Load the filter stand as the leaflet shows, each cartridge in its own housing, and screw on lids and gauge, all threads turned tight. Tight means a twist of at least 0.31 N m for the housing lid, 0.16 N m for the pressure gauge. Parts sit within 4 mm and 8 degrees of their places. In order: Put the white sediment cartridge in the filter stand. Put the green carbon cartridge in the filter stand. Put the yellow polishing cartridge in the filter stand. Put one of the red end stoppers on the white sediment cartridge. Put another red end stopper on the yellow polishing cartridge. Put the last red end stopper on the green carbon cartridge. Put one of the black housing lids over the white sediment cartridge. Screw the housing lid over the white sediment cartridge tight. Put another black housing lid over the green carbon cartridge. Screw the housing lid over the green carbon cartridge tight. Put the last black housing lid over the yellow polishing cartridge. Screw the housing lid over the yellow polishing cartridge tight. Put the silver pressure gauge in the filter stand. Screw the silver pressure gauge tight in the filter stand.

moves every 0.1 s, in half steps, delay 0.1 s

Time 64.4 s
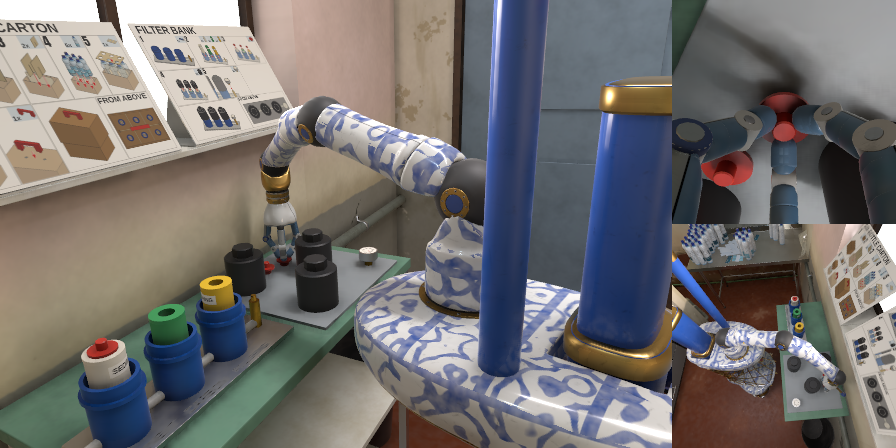C519 R459626555500600500591500459013t500486647i513508647m487507646e493531488

Rt500508497i491494495m508496496
Rt500513494i484491491m513493492
R502500500t500513493i483490490m515491491
R502488500
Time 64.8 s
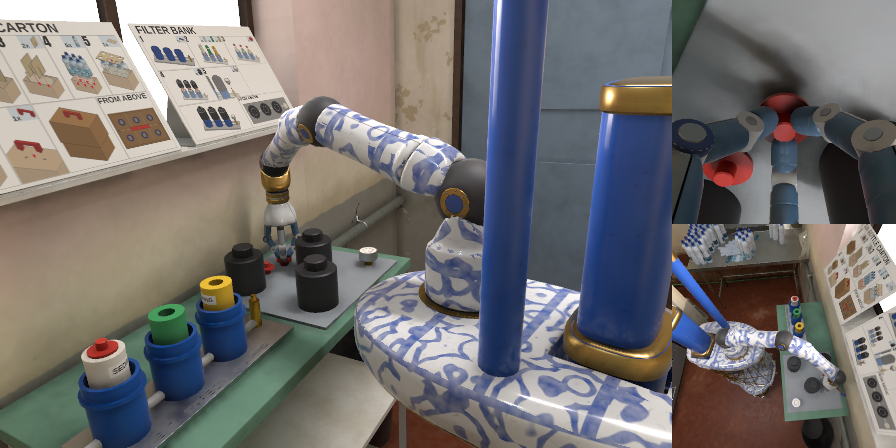C519 R459627555500600500591500459010t500487646i511507646m489507646e493531488

R500474500i485490491
R500468498508500505500m515492491
R502470496515498511500
R501466492521496516500
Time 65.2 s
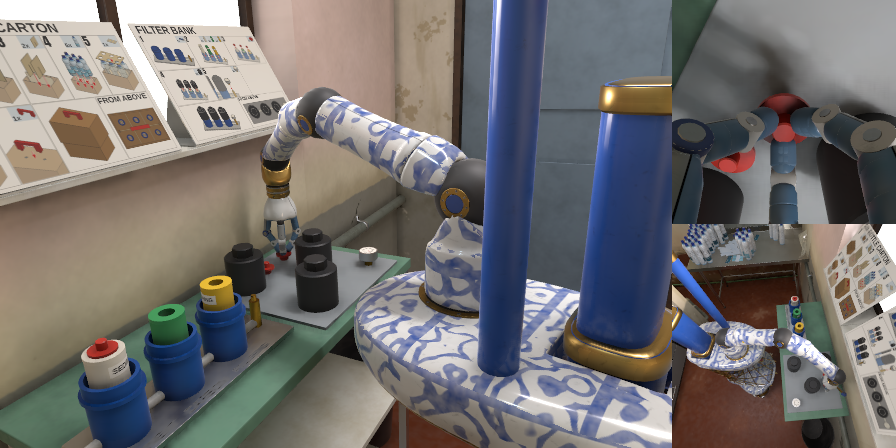C519 R459622555497600504591504459010t500487646i511507646m488506646e493527486

R499462488525496518500
R498458480528496520500
R499452466528492520500
R494442445519488514500
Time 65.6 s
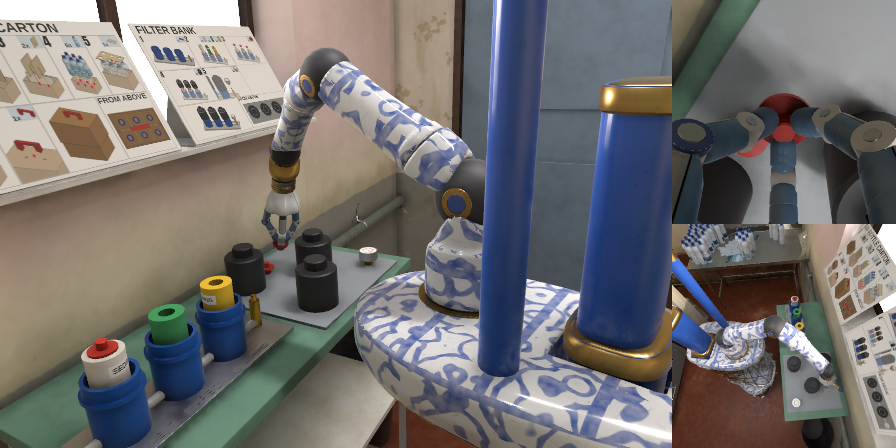C519 R459614552483596523591524465010t500487646i511507646m488506646e496510478

R488436425510484505500
R483442410502482500500
R482452402498480498500
R482460400498478496500
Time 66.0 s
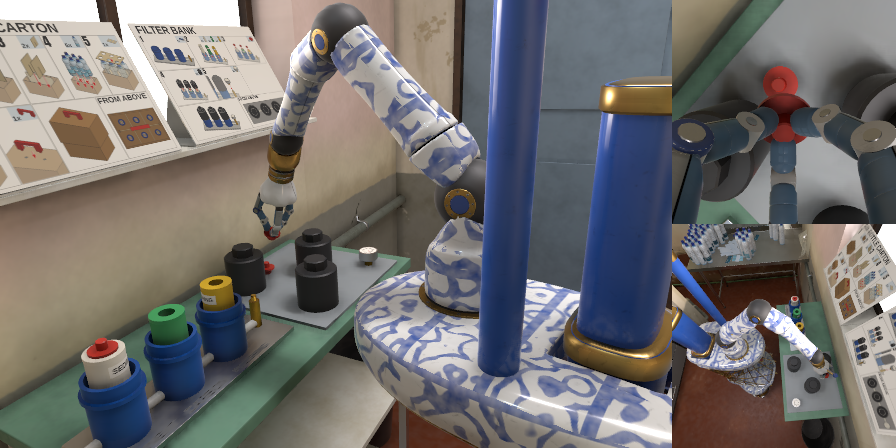C519 R456601535475593527593531479010t500487646i511507646m488506646e503493465

R480466398498478496500
R480472394498476496500
R480474394498476496500i486489491m516493491
R480474396496476496500
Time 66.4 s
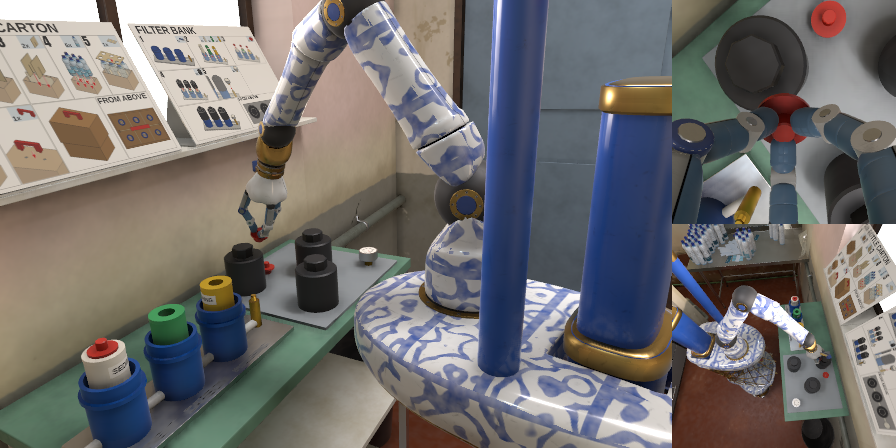C519 R452594513473593523596529495010t500487646i511507646m488506646e508484451

R480474396496476496500
R480474396496476498500
R478474394496476498500
R478476394496478498500
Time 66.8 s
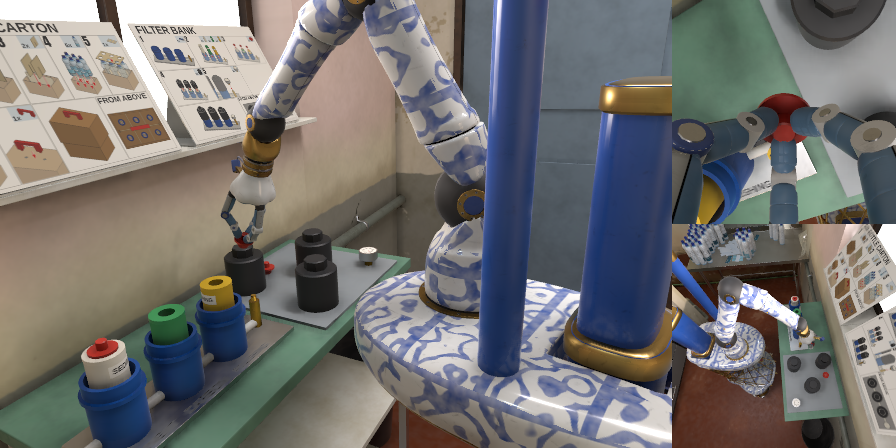C519 R448588490471594517595527512010t500487646i511507646m489506646e515479441

R480478394496480498500
R482480398495482492500
R480482404491484485500
R480490422488488477500
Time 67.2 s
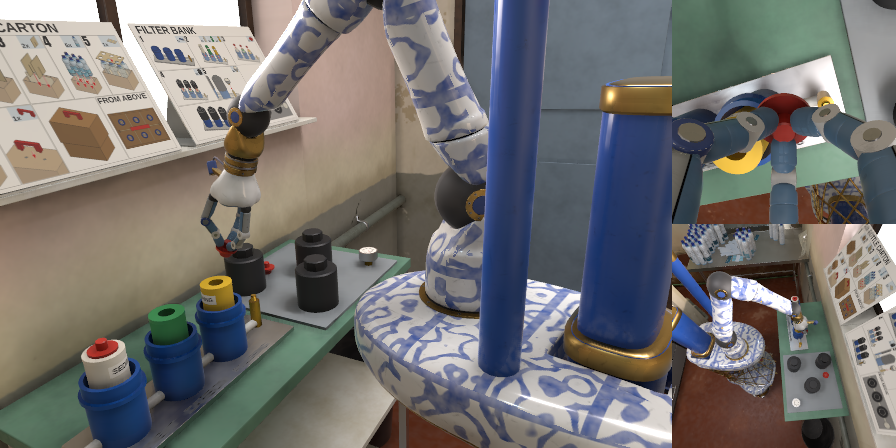C519 R444583468473596511594524525010t500487646i511507646m489506646e520476433

R485496443488492471500
R489500459490496469500
R490506469492496473500
R493514481493498481500
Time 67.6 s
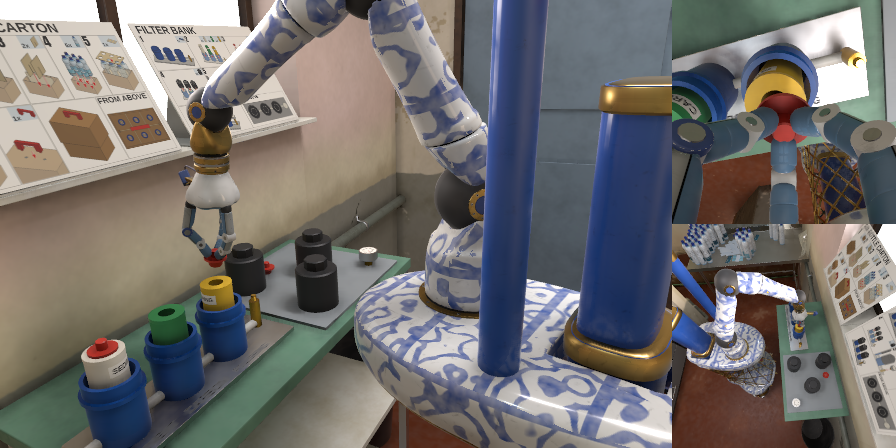C519 R442583455493600503595506529010t500487646i511507646m489506646e514478430

R497520492497498488500
hold
R500504500
hold
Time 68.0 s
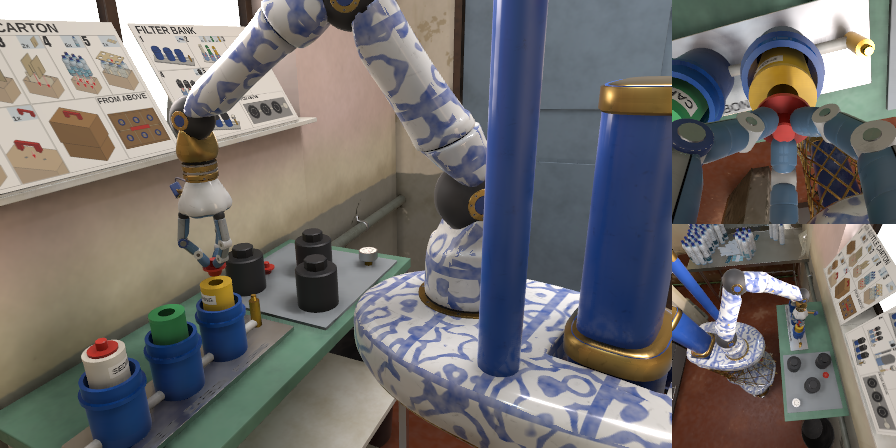C519 R441586453500600501595500530010t500487646i511507646m489506646e507482429

hold
R498510500
R498522502
R498528502
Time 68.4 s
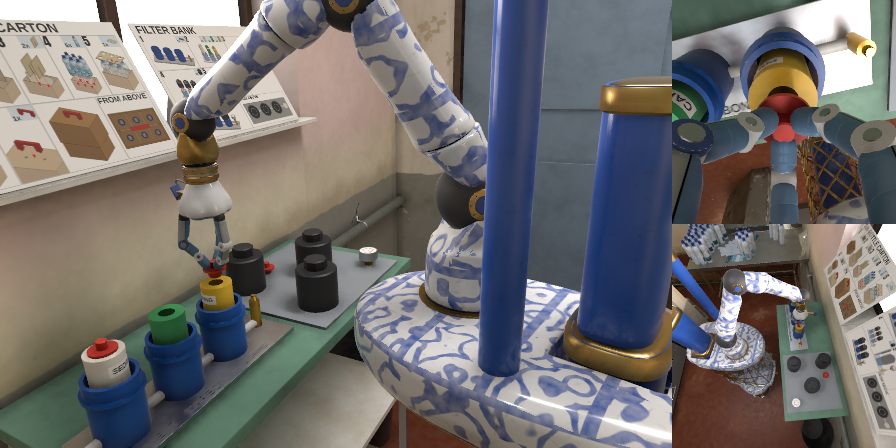C519 R441587454500600501595500530010t500487646i511507646m489506646e507482429

R498526500
R500522500
R500518500
R500510500t500511494i487489491
